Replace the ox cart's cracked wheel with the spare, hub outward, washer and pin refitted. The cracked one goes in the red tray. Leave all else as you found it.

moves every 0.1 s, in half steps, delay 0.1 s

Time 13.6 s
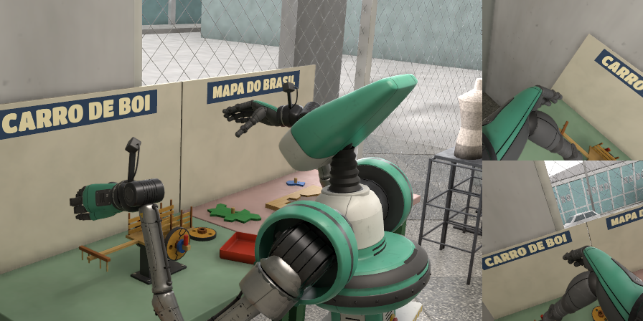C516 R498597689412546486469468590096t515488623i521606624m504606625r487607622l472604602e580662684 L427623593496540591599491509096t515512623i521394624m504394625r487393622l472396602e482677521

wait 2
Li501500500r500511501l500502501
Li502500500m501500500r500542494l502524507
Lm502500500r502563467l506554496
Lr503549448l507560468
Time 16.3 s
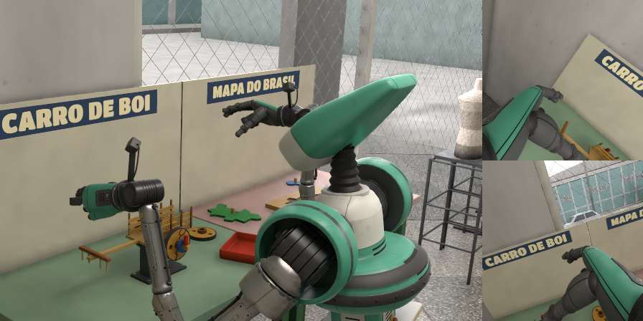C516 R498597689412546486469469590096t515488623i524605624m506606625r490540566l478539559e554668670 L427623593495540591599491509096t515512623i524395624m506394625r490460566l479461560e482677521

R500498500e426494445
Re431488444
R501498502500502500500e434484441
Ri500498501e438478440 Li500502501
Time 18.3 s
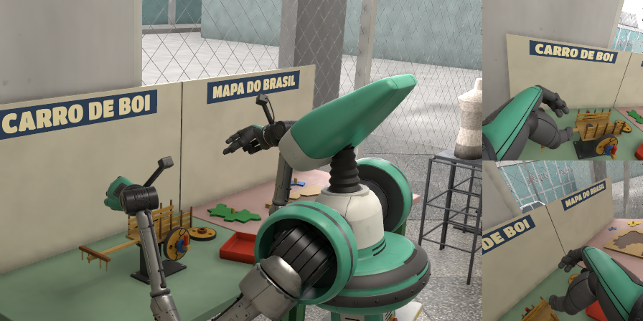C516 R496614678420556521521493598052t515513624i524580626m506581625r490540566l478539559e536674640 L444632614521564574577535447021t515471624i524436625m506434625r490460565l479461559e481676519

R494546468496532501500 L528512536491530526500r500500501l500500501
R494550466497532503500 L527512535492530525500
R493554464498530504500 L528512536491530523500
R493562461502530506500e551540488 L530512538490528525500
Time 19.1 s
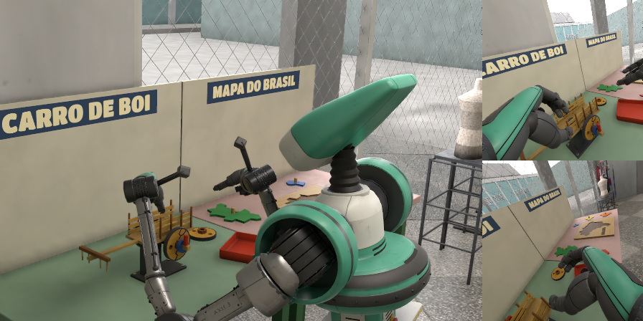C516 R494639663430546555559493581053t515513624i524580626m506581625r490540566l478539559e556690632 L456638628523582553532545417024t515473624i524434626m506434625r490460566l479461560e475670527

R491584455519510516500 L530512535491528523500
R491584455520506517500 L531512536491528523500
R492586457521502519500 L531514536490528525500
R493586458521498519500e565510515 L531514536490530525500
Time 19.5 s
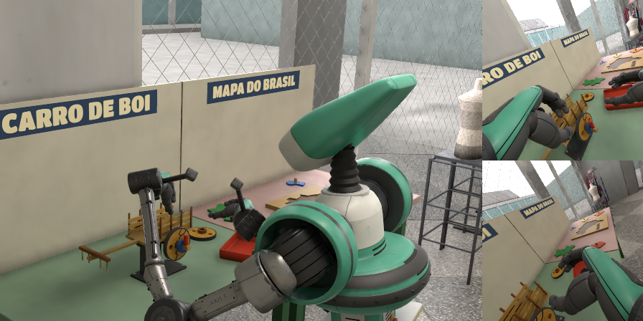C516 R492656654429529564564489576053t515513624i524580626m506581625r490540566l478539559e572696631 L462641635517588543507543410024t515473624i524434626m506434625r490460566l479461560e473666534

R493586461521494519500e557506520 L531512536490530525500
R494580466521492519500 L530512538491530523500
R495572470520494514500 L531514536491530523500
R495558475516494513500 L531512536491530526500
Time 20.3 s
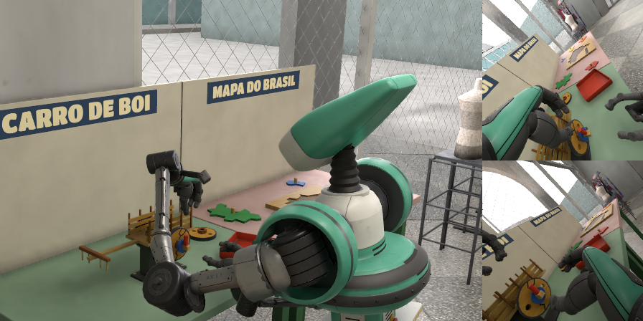C516 R490678644422501563562483577053t515513624i524580626m506581625r490540566l478539559e583697634 L473647649500596526459524412024t515473624i524434626m506434625r490460566l479461560e470656548

L522510526494522518500e489458518
L517508517495516512500e496472517
L512504511497510508500
L505500506
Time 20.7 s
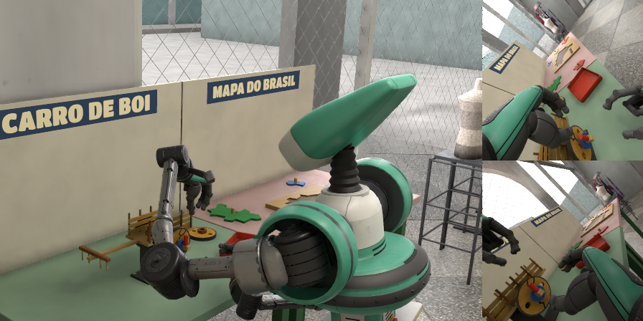C516 R490679644422500563562483577052t515513624i524580626m506581625r490540566l478539559e583697634 L477649653492597522444514419024t515473624i524434626m506434625r490460566l479461560e468647552

L503500503500502503500
hold
L500500500500500500500
R500500500 L500502500
R498500501 L497510500
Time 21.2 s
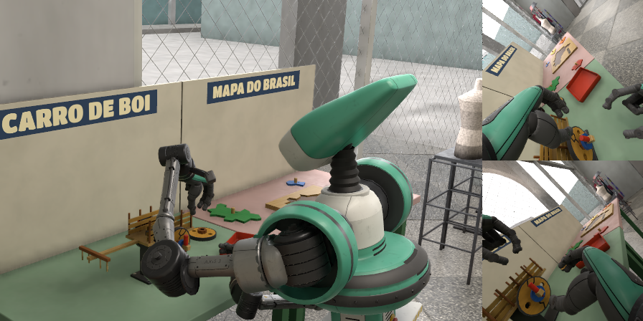C516 R490679644422500563562483577052t515513624i524580626m506581625r490540566l478539559e583697634 L477649654491597522443513419024t515473624i524434626m506434625r490460566l479461560e468647553

R494500502 L491522502
R488500505501500502500 L484540503
R484500506 L478556505500502500500
R480500507 L477566507
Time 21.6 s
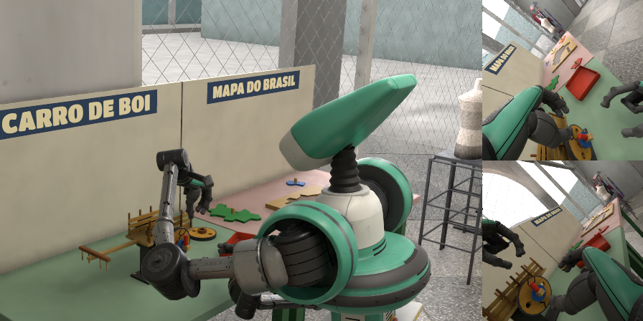C516 R489679645422500563562483577052t515513624i524580626m506581625r490540566l478539559e582697634 L476654654491597522443513419024t515473624i524434626m506434625r490460566l479461560e469649552

R477500507 L478566508
R480500507 L482556507
R484500506 L488544505
R488500505 L493530504
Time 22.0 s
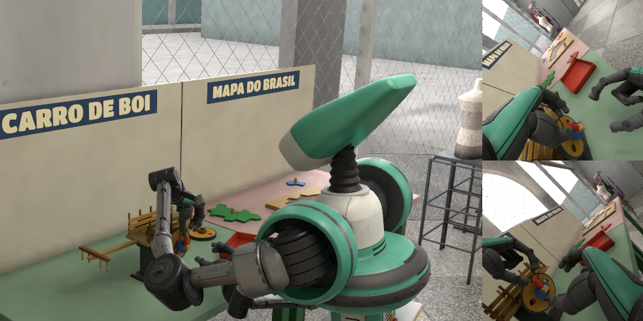C516 R484679646422500563562483577052t515513624i524580626m506581625r490540566l478539559e579696634 L471668656492597522442513420024t515473624i524434626m506434625r490460566l479461560e471655551

R493500501501500502500 L495520504
R497500500
L500502500
hold
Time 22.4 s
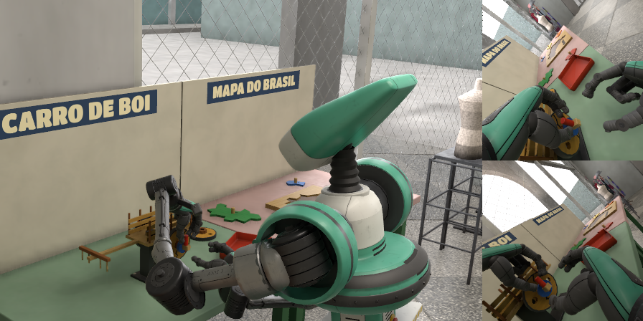C516 R482679647422499563562482577052t515513624i524580626m506581625r490540566l478539559e578696634 L470672657492597522442513420024t515473624i524434626m506434625r490460566l479461560e471656551

hold
Lt500495500i500504500m500504500
Lt500494500i500505500m500505500
Li500506500m500505500
Lt500495500i500506500m500505500
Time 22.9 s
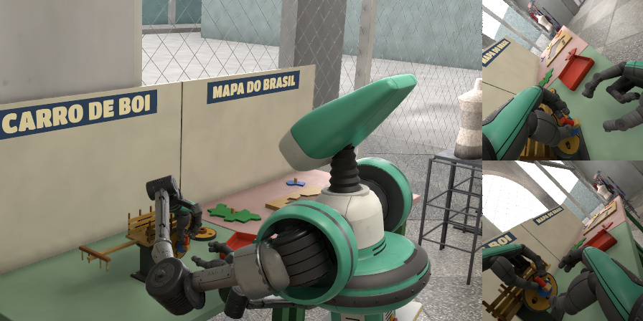C516 R482679647422499563562483577052t515513624i524580626m506581625r490540566l478539559e578696634 L470672657491597522442513420015t515468625i524438626m506438625r490460566l479461560e471656551

Lt500495500i500506500m500505500
Lt500495500i500506500m500506500
Lt500500499i500506500m500506500
Lt500496499i500502499m500502499
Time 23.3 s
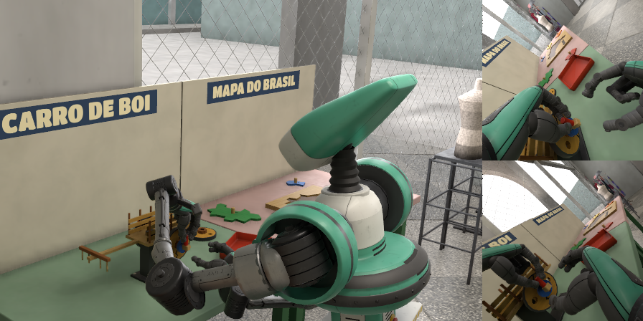C516 R482679647422499563562483577052t515513624i524580626m506581625r490540566l478539559e578696634 L470671656491597522442513420006t515465625i524446626m506443627r490460566l479461560e471656551

Lt501488497i499504498m500505497r500500498l500500498
Lt502481494i498505497m499507496r500500497l501500497
Lt502480492i498506497m499509495r500500497
Lt501486495i499504498m499507496r500500497l501499497
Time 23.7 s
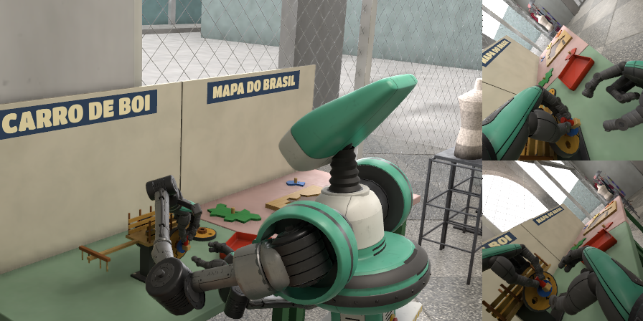C516 R482679647422499563562482577052t515513624i524580626m506581625r490540566l478539559e578696634 L470672656491597522442513420003t515463624i523447625m506443626r490460564l479461558e471656551

Lt501488495r500500497
Lr500500497l500500498
Lt501487496r500500497l500500498
hold
Li499503499r500499497l500499498
L501494502
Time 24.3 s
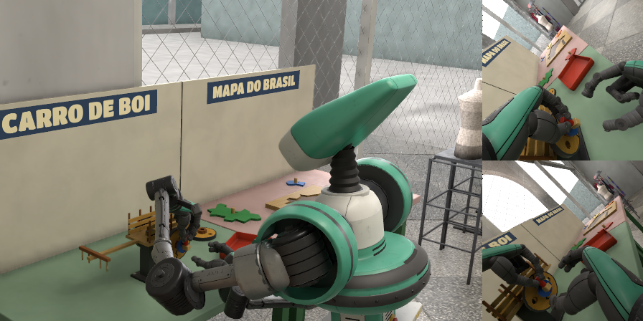C516 R482679647422499563562482577052t515513624i524580626m506581625r490540566l478539559e578696634 L470672656491597522442513420003t515463624i524447624m506443625r490460559l479460553e471656551

L501488502
L501478502t500486495i499504498m500508496r500499499l500499498
L502470499t500484494i499506498m500509495
L502464499t500482493m500510495r499499499
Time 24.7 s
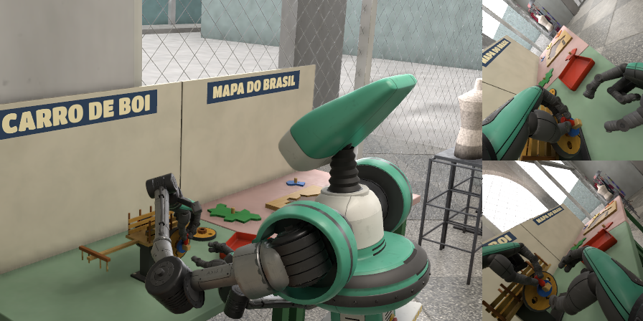C516 R482679647422499563562483577052t515513624i524580626m506581625r490540566l478539559e578696634 L470669657491597522442513420003t516463624i524447625m506443625r490459557l478458551e471655551

L502454499r499499499
L499450493500500503500t500481493i498507498m499511495r500498499
L488452468500500506500i498507497
R497500503 L472460442499500508500
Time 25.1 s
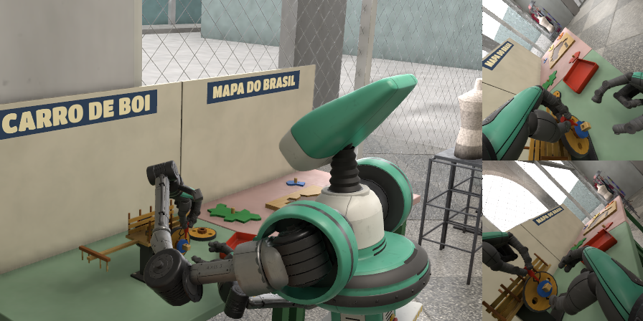C516 R483679647422499563562483577053t515513624i524580626m506581625r490540566l478539559e578696634 L470661656490597522442513420001t516462624i524448625m506443626r490457556l478458551e470651552

R487500509 L460470419498498510500t500483493m500512494
R474500519 L455478404499498511500
R459500532 L454480400500498513500i498504498e480496415
R452500539 L454480403498498513500
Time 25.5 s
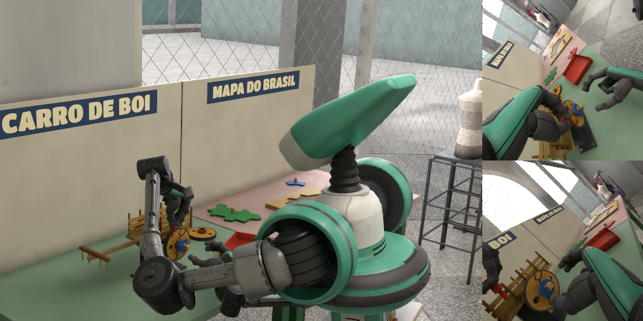C516 R479680649422499563562483577053t515513624i524580626m506581625r490540566l478539559e576696634 L461655639483596523442509419001t515461624i524449624m506443626r490457556l478458551e466651541

R456500535 L456482411498498513500
R465498530e474490512 L465484425498498510500
R474498522e479492513 L474488446498498507500
R480498517 L484492466498500504500t500484494
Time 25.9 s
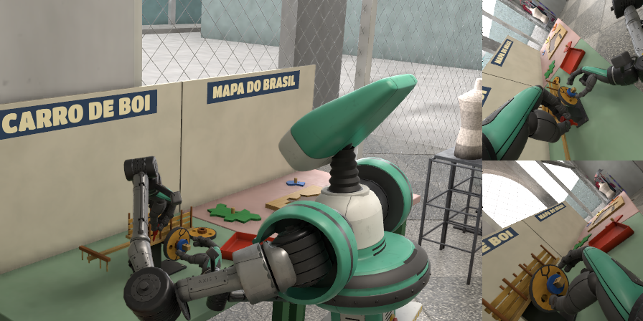C516 R470679656422498563562483577052t515513624i524580626m506581625r490540566l478539559e570694636 L453651622474594522443504418001t515461624i523448624m506443626r490457556l478458551e464649525

R489500509 L494498484t499489496i500502500m500510496
Lm500510495
L500500500
Lt499488496
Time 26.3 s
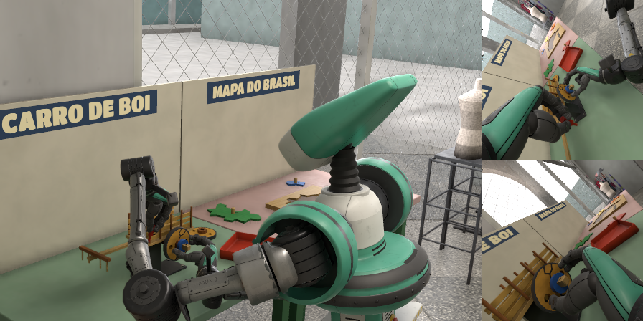C516 R468679658422499563562483577052t515513624i524580626m506581625r490540566l478539559e568694637 L451650619473594521443502418001t515462624i524448625m506442626r490457556l478458551e464649522

hold
Rt500501500i500499500m500499500
Rt500505500i500495500m500495500
hold
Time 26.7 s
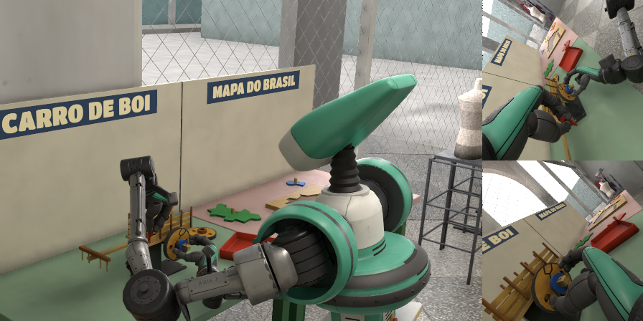C516 R468679658422499563562483577051t515513624i524580626m506580625r490540566l478539559e568694637 L451650619473594521443502418002t515462624i524449625m506443626r490457556l478458551e464649522

Rt500505500i500494500m500495500
Rt500504500i500494500m500495500
Rt500504500i500494500m500495500
Rt500504500i500494500m500495500
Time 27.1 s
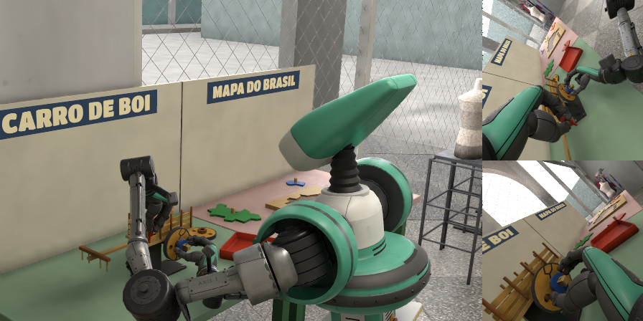C516 R468679658422499563562483577037t515520625i524571626m506572625r490540566l478539559e568694637 L451650619473594521443502418002t515462624i524449625m506443626r490457556l478458551e464649522

Rt500501500i500494500m500495500
Rt500499500i500496500m500495500
Rt500505499i500497499m500498499
Rt501514497i499495498m500497498r500501498l501500498
Rt501520496i499493498m500494498r500500497
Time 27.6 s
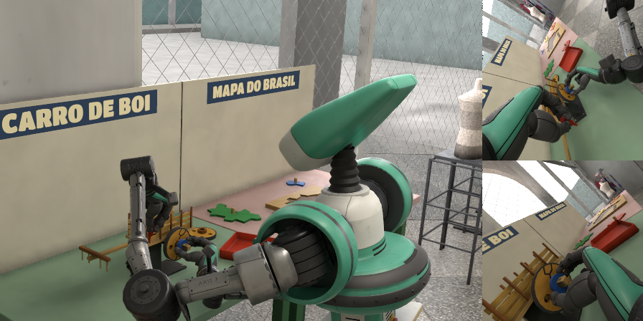C516 R468679658422499563562483577032t515521624i524567625m506569625r490540566l479539559e568694637 L451650619473594521443502418002t515462624i524449625m506443626r490457556l478458551e464649522

Rt501519496i499492498m500493498r500500497l501500497
Ri499491498m500492497r500500497 Li499500500m499511495
Rm500491497r500500497l501500498
Rr500500497l500500498
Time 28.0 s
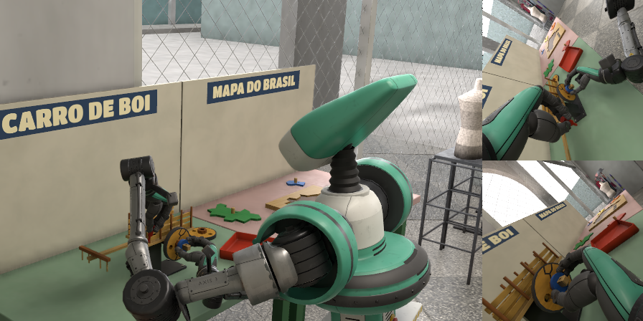C516 R468679658422499563562483577031t515522624i524567626m506569625r490540562l479539556e568694637 L451650619473594521443502418002t515462624i523448625m506443626r490457556l478458551e464649522

Rr500500497l500500498
hold
R506500495r500501497l500501498
R515500490
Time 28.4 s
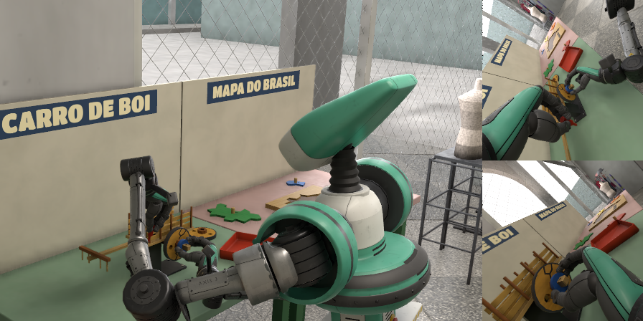C516 R468679658422499563562483577031t515522624i524567626m506569625r491540559l479539554e568694637 L451650619473594521443502418002t515462624i523448625m505443626r490457556l478458551e464649522

R523500483
R527500479r499501499l500501499
R528500481499498496500 Lt498488496m500511494
R530502482498494489500
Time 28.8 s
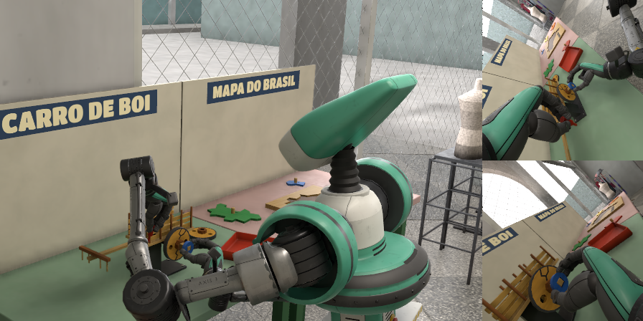C516 R474679654422500562561482577031t516522624i524567626m506569625r490541557l478541552e572695636 L451650619473594521443502418002t515462624i523448625m505443626r490457556l478458551e464649522

R528506492497490479500r500501499l500501499
R523506499497484471500
R518506506497482469500
R515506508497482466500
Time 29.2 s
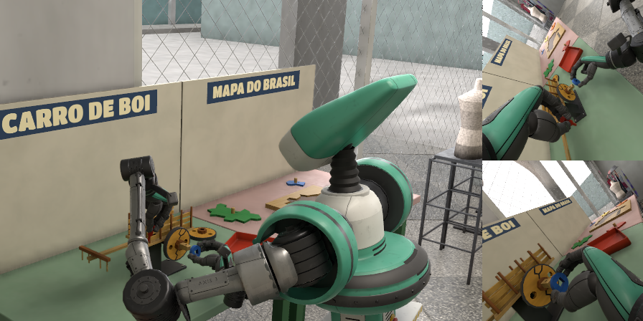C516 R478681653418514555551475582031t515522624i524567626m506569625r490542556l478542551e578696638 L451650619473594521443502418002t515462624i523448625m506443625r490457556l478458551e464649522

R513508510497482466500
R512506511497480466500e533490535
R512506511497480466500e530488535
R512506511497482466500e524488532
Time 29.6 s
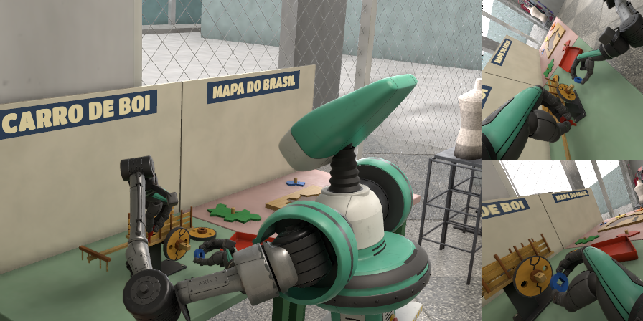C516 R480684654417535544532467589031t515522624i524567626m506569625r490542556l478542551e586694644 L451650619473594521443502418002t515462624i523448625m506443625r490457556l478458551e464649522

R511508509497482466500e522488529
R511508509496482464500
R511506509496482464500
R512506511497482466500
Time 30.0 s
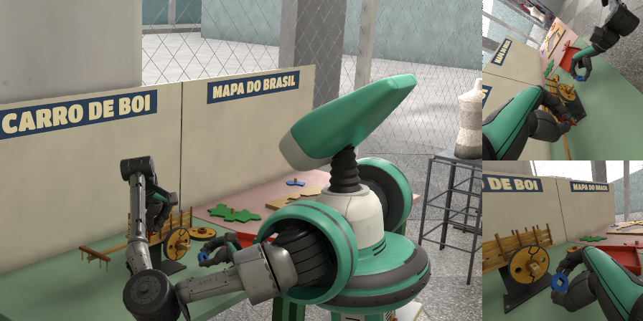C516 R483686656424556532512464592031t515522624i524567626m506569625r490542556l478542551e591692651 L451650619473594521443502418002t515462624i523448625m506443625r490457556l478458551e464649522

R511508509497480466500
R511508509496480464500
R509506511494482466500e499484530
R509508511497482466500
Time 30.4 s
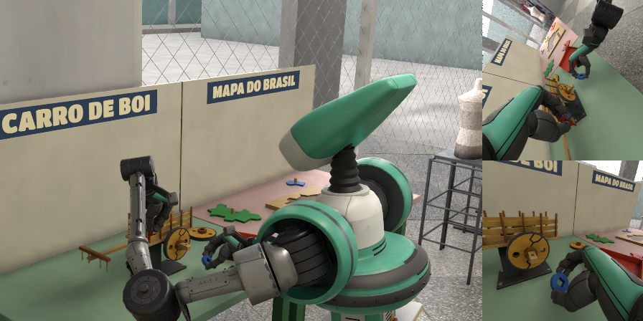C516 R486689658438576519488467594031t515522624i524567626m506569625r490542556l478542551e593689657 L451650619473594521443502418002t515462624i523448625m506443625r490457556l478458551e464649522

R508508509497482466500 Lt497488495
R508510509497482466500
R509508511496482464500
R509510511496482464500
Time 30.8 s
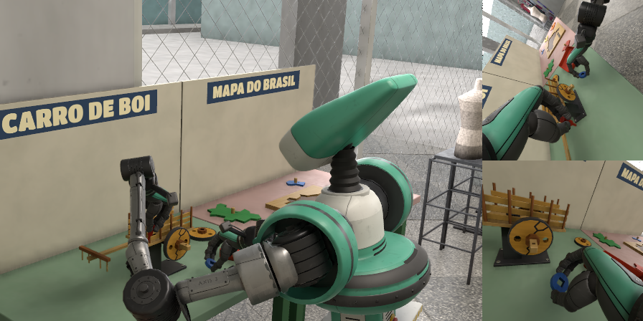C516 R488691659457590510468475591031t515522624i524567626m506569625r490542556l478542551e591686662 L451650619473594521443502418002t514462624i523448625m506443625r490457556l478458551e464649522

R508508509497482466500
R508510509497482466500
R508510509497480466500e477484522
R506514508496480464500
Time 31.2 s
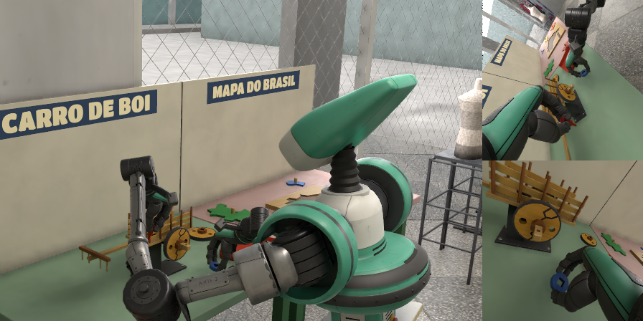C516 R491694661480598504452487587031t515522624i524567626m506569625r490542556l478542551e587683666 L451650619473594521443502418002t514462624i523448625m506443625r490457556l478458551e464649522

R506518508495482467500
R506520508497486471500
R504526505497490481500
R501530502
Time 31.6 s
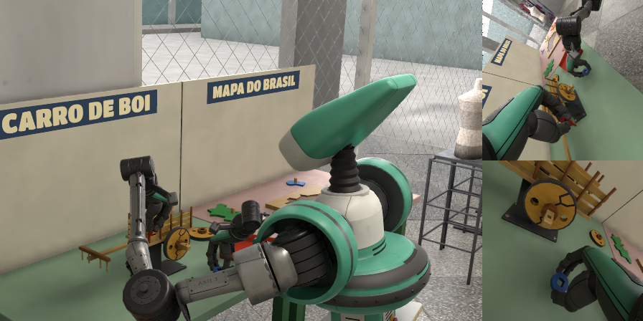C516 R493698662499600500441500581031t515522624i524567626m506569625r490542556l478542551e583682668 L451650619473594521443502418002t514462624i523448625m506443625r490457556l478458551e464649522

R500528500
R501518502
R500510500
hold
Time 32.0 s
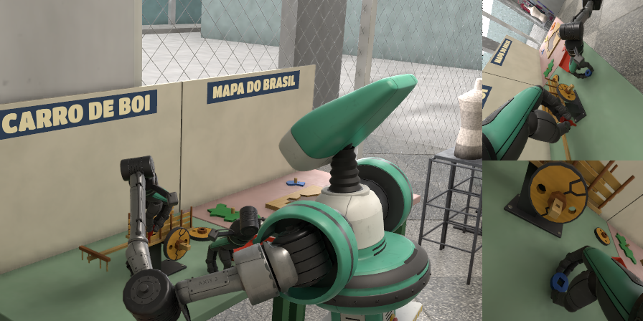C516 R493702662500600499441500581031t515522624i524567626m506569625r490542556l478542551e585682667 L451650619473594521443502418002t514462624i523448625m506443625r490457556l478458551e464649522

hold
R502504499t501512498i499494499m500495499r500501500
Rt500503500i500499500m500499500r500501500
Rt500499500i500501500m500501500r500499500
Rt500499500i500502500m500502500r500499500
Rt500498500i500502500m500502500
Rt500498500i500503500m500503500
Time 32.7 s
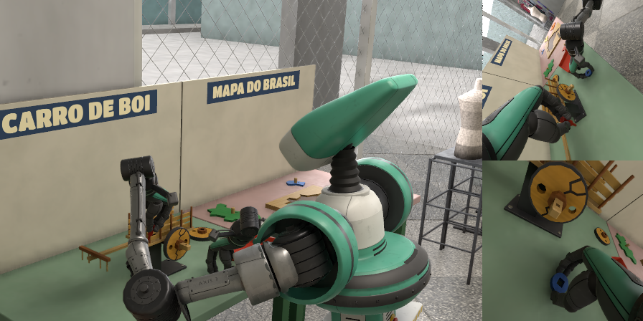C516 R493702662499600500441500581034t515520625i524568626m506570625r490542556l478542551e585682667 L451650619473594521443502418002t514462624i523448625m506443625r490457556l478458551e464649522

Rt500493500i500511500m500508500r500499502l500499501
Rt500486500i500518500m500515500r500499506l501497503
Rt500479499i500524499m500521499l500499504
Rt500476498i499527497m500525498l500499503
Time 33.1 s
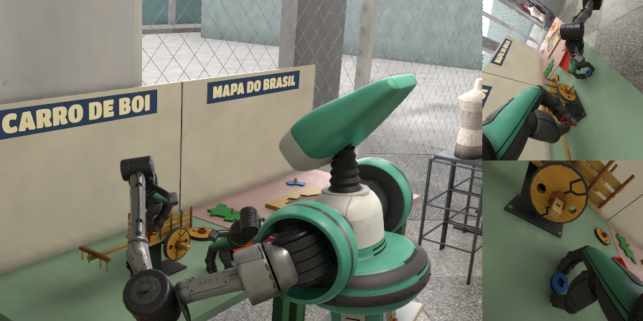C516 R493703662499600500441500581056t515510625i524581626m506581625r490541560l478540553e585682667 L451650619473594521443502418002t514462624i523448625m506443625r490457556l478458551e464649522

Rt500483499i498524496m500527497r500500502l500501504
Rt500489499i499513499m500527496r500500502
Ri500503501m499521496r500500502l500500502
R500500500i501498502m500500502r500500502l500500501
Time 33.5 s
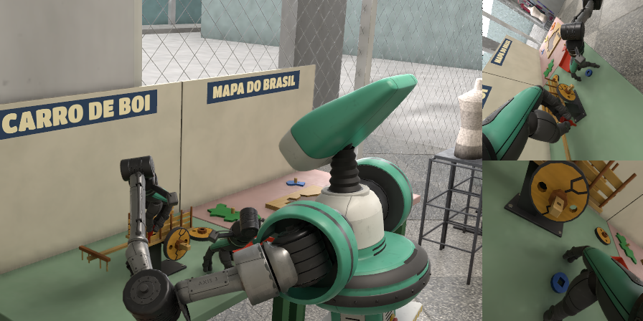C516 R493703662500600500441500581096t515488623i523609623m506615621r490541563l478541557e585682667 L451650619473594521443502418002t514462624i523448625m506443625r490457556l478458551e464649522

R500494500m500490504r500500502
R500482500m500488504l501500501
R499470498502504506500r500500501l501499502
R495468497503510516500m500497501l500499501
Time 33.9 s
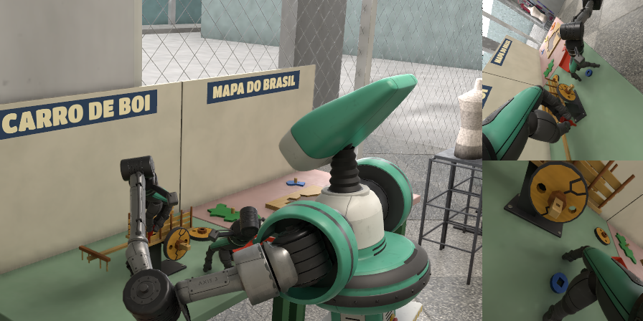C516 R493702662500600500441500581096t515487623i523605625m506609624r490541565l478540558e585682667 L451650619473594521443502418002t514462624i523448625m506443625r490457556l478458551e464649522

R493472495502514524500l500499501
R494478492502516530500
R494482492505518533500e522506492
R492486491505518533500
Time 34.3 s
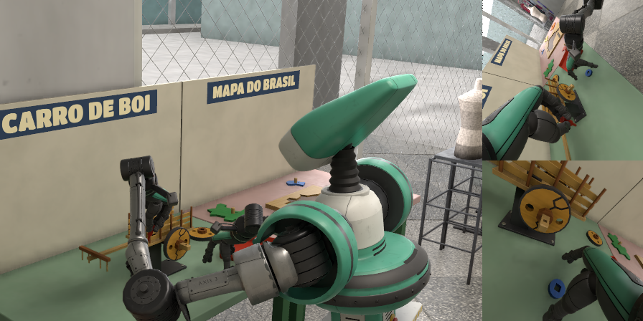C516 R491696662485599502449490586096t515487623i523605625m506606625r490541566l478539560e586683666 L451650619473594521443502418002t514462624i523448625m506443625r490457556l478458551e464649522

R491486492503518534500
R491488492503518534500
R491488492504518536500
R491490492504518536500
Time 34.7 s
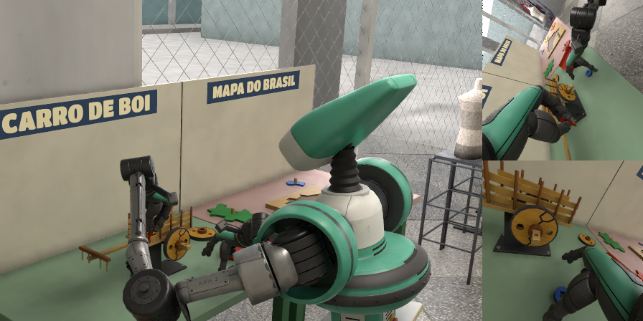C516 R488693660462592508465477591096t515487623i523605625m506606625r490541566l478539560e590685663 L451650619473594521443502418002t514462624i523448625m506443625r490457556l478458551e464649522

R491490492503518534500
R491490492505518533500
R489490491505518533500e500512479
R489490491503520534500e497512479
